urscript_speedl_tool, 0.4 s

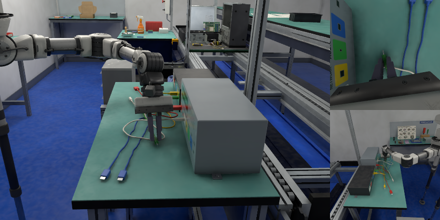R -22 406 797, 8 91 -40, -98 0 -20, 10. Base. Camera 428, 1 37 93, 100 -2 0

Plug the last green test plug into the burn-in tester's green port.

speedl(in_tool([0.037, 0.002, -0.119, 0.17, 0.00, -0.38]), a=5)
rq_move(254)
set_base([0.000, 0.000, 0.000])
